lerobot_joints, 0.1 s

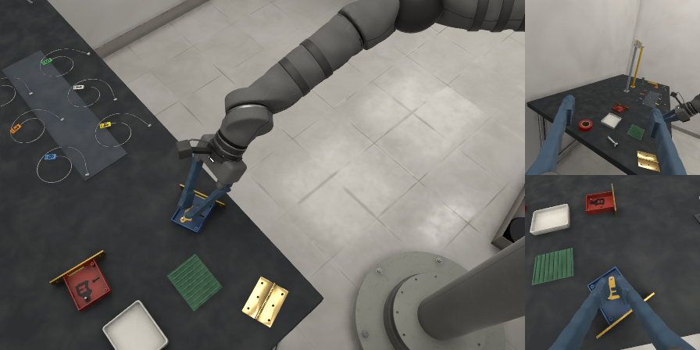R joints 81 11 -111 51 -83 33 -19, 771 -4 33, 45 44 -77, 70 -71 0, 10. L joints 36 99 -67 137 118 42 119, 506 362 273, 97 -24 -7, -24 -97 -1, 124. Camera 582 325 799, 6 -48 -87, -99 -12 0
{"right_j1.pos": 81.4, "right_j2.pos": 11.4, "right_j3.pos": -110.9, "right_j4.pos": 50.5, "right_j5.pos": -83.3, "right_j6.pos": 32.5, "right_j7.pos": -18.8, "right_grip.pos": 8, "left_j1.pos": 36.4, "left_j2.pos": 98.8, "left_j3.pos": -67.5, "left_j4.pos": 137.1, "left_j5.pos": 118.5, "left_j6.pos": 42.1, "left_j7.pos": 118.6, "left_grip.pos": 100}

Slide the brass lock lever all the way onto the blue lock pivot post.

{"right_j1.pos": 79.7, "right_j2.pos": 9.6, "right_j3.pos": -108.1, "right_j4.pos": 46.2, "right_j5.pos": -80.8, "right_j6.pos": 34.4, "right_j7.pos": -26.0, "right_grip.pos": 8, "left_j1.pos": 36.3, "left_j2.pos": 98.8, "left_j3.pos": -67.4, "left_j4.pos": 137.1, "left_j5.pos": 118.5, "left_j6.pos": 42.1, "left_j7.pos": 118.6, "left_grip.pos": 100}
